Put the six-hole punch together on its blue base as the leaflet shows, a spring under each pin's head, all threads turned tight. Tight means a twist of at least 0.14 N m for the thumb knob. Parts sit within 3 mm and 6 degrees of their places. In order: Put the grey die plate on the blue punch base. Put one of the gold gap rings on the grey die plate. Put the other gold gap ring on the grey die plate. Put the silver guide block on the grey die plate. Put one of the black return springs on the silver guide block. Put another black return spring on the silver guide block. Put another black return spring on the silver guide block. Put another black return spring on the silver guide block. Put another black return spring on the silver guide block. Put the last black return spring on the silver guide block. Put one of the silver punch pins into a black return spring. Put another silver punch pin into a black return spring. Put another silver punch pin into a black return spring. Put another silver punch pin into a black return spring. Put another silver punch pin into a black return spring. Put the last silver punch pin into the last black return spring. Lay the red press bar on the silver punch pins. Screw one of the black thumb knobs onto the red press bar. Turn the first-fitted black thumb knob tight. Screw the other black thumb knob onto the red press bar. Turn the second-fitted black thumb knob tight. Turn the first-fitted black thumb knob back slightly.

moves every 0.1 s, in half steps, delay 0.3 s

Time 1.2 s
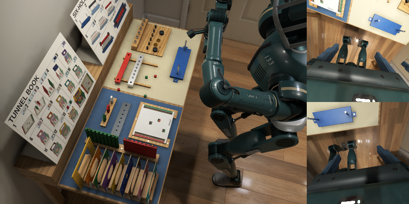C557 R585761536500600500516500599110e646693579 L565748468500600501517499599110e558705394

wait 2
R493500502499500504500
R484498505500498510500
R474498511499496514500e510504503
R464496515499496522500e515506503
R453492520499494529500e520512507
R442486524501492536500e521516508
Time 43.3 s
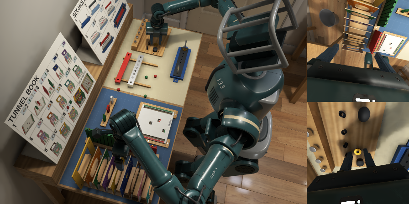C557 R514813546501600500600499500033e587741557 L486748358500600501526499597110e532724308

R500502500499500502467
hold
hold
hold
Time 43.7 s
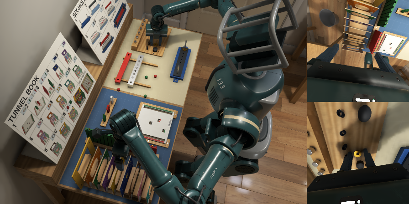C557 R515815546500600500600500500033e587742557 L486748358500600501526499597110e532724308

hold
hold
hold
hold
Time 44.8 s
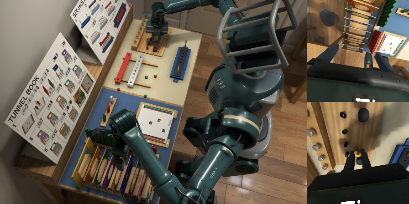C557 R515808546500600500600500500019e588740558 L486748358500600501526499597110e532724308

R544468420498512499500
R550484408498514499500
R553488405498514499500
R552490406500514497500
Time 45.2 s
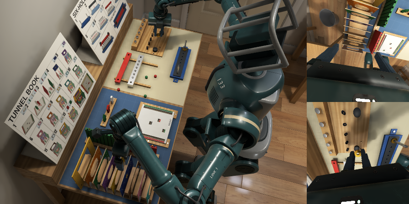C557 R518791539500600501600501497019e591735558 L486748358500600501526499597110e532724308

R552490406500514497500
R552490406498514499500
R552492406498514499500e476490495
R547498413498512499500
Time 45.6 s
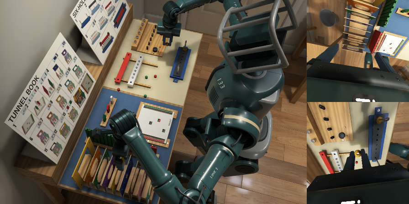C557 R530787518500600501599500486019e593734559 L486748358500600501526499597110e532724308

R540506425498510499500
R526518452
R512524477
R503518492
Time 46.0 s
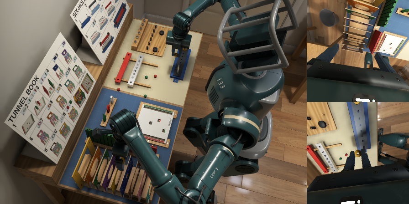C557 R539786501499600501597501477019e589733558 L486748358500600501526499597110e532724308

hold
R500500500
hold
hold
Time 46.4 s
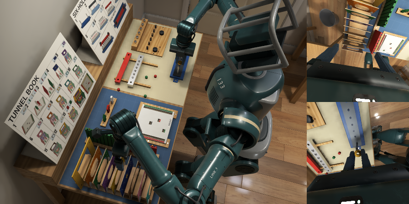C557 R543790494500600500597500475019e585734557 L486748358500600501526499597110e532724308

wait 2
R496508502
R494518505
R495528504
R498530503
R499524502
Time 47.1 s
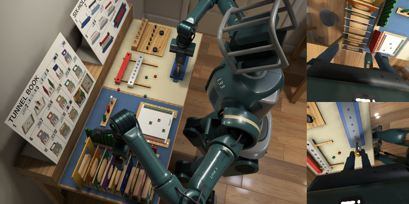C557 R542791495500600500597500475019e585735557 L486748358500600501526499597110e532724308

R499516502
R500510500
hold
hold
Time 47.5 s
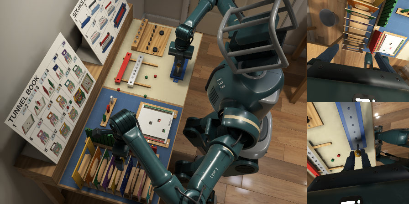C557 R542796495500600499597500475019e585737557 L486748358500600501526499597110e532724308

R501504498
R502502497
R504502495
R502502497
R500500500
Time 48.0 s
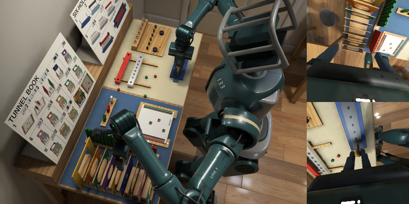C557 R542796495500600500597500475019e585737557 L486748358500600501526499597110e532724308

R498500503
R498500506
R497500508
R496500505
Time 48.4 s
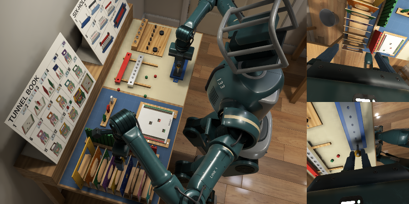C557 R542797495500600500597500475019e585737557 L486748358500600501526499597110e532724308

R498500503
R499502502
hold
R499502502
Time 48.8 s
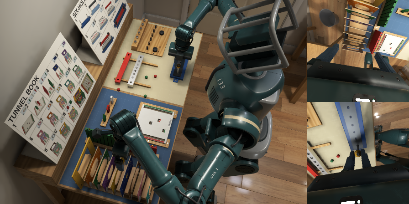C557 R542797495500600499597499475019e586737557 L486748358500600501526499597110e532724308

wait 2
R499516502
R499534502
R499552502
R499560502
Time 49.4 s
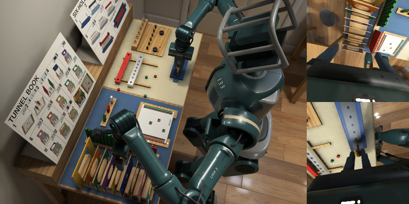C557 R542797495500600499597500475019e585737557 L486748358500600501526499597110e532724308

R499552502502502501500e492512497
R500536503e495508496
R499518502
R499506502500500500500
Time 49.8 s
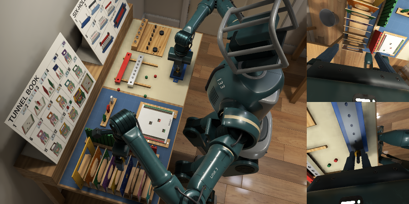C557 R542806495500600499597500475019e585741557 L486748358500600501526499597110e532724308

hold
hold
R499500502500500500522
hold
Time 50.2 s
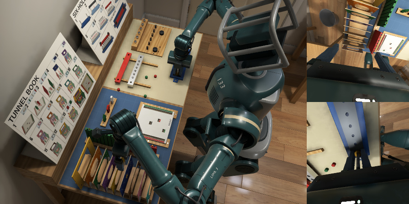C557 R542811495500600500597500475019e584742556 L486748358500600501526499597110e532723308

hold
hold
hold
hold
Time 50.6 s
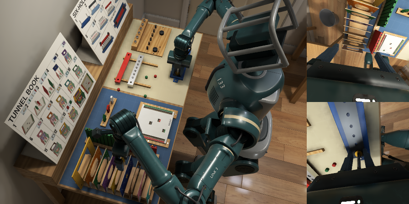C557 R542811495500600500597500475035e584742556 L486748358500600501526499597110e532723308

R500492500
R500476500
R500450500
R501426498
R490414500
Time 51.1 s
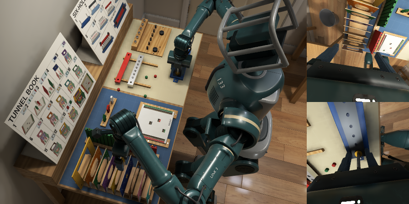C557 R542811495500600500597500475041e584742556 L486748358500600501526499597110e532723308

R473412500
R446434502
R416470505e449482482 Le500502500
R400496508e438490476
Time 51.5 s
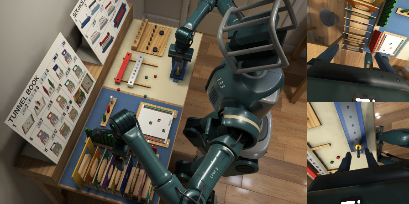C557 R541797495499600500597501474041e585737557 L486748358500600501526499597110e532723308

R392504508e434496471
R391508509
R391510509
R391510509499500502500
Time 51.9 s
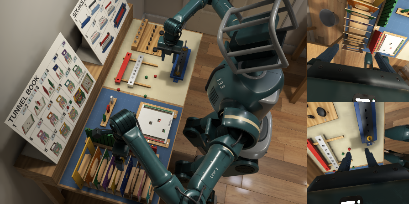C557 R526788496500600500597500474041e575733553 L486748358500600501526499597110e532724308

R394514506
R411530506
R439556505
R469564505
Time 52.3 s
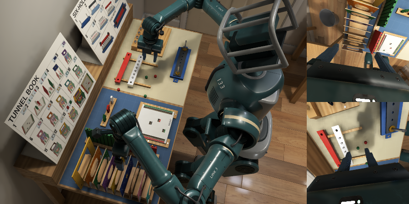C557 R503790498501600500597499475041e561734546 L486748358500600501526499597110e532724308

R489554502
R499532502
hold
hold
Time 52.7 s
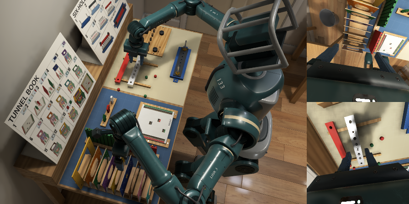C557 R490799499501600500597499475041e553738540 L486748358500600501526499597110e532724308

R500500500
hold
hold
hold
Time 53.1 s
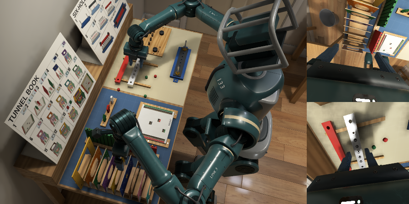C557 R490803499500600500597500475041e553740539 L486748358500600501526499597110e532724308

hold
R498512499
R498526499
R498540499
R498544499
R501538498
R500526500
R500512500
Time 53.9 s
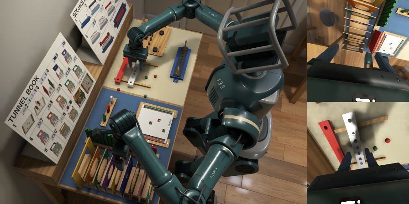C557 R489808499500600500597500475041e552742539 L486748358500600501526499597110e532724308

R500504500
hold
R500500500
R500500500500500500460
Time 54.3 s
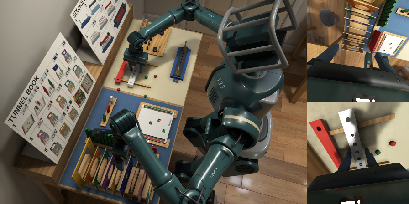C557 R489814499500600500597500475041e552745538 L486748358500600501526499597110e532724308

hold
hold
hold
R500496500
R500482500
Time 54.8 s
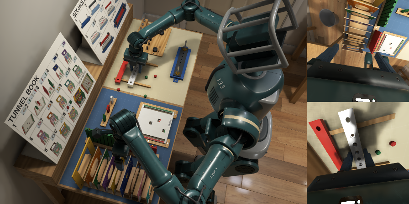C557 R489814499500600500597500475028e552745538 L486748358500600501526499597110e532724308

R498462499
R498434499e499462504
R504414501
R522406504
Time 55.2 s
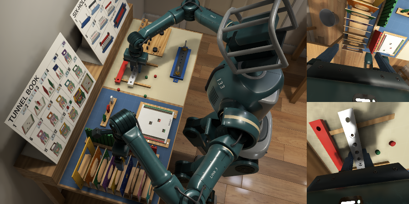C557 R489811499500600500597500475028e552744539 L486748358500600501526499597110e532724308

R547416507
R575446513
R595472516
R606488518
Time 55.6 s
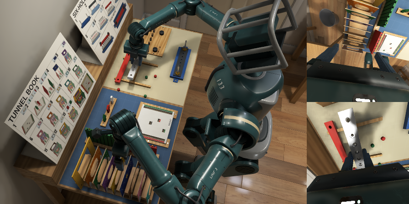C557 R492794499500600500597500475028e556735542 L486748358500600501526499597110e532724308

R609490518
R607490520
R606490518
R597496517501500498500
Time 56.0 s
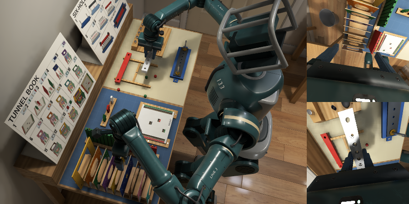C557 R509789502499600500597501475028e568734550 L486748358500600501526499597110e532724308

R584506515e577496520
R556518509e553498512
R526524505e525508506
R509518502e507508500
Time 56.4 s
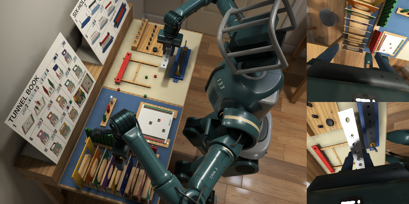C557 R531787506499600500597501475028e586734557 L486748358500600501526499597110e532724308

hold
hold
hold
hold
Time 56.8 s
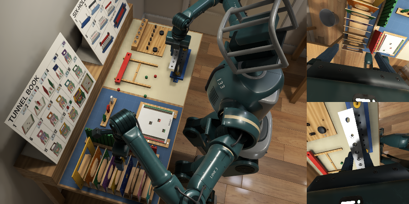C557 R538791507500600500597500475028e593735559 L486748358500600501526499597110e532724308

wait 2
R508500506
R515500513
R523502522
R530502527
R535504531
